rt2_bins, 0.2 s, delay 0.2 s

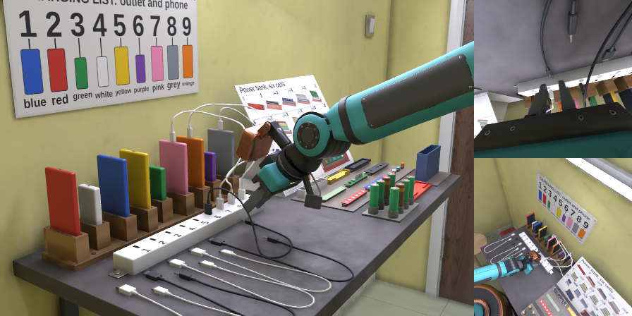R 639 51 51, 68 9 -72, -13 99 0, 23. Base. Camera -55 753 384, 71 -67 -23, -69 -73 -1

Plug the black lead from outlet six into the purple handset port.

0 129 128 123 129 120 134 202 128 128 128
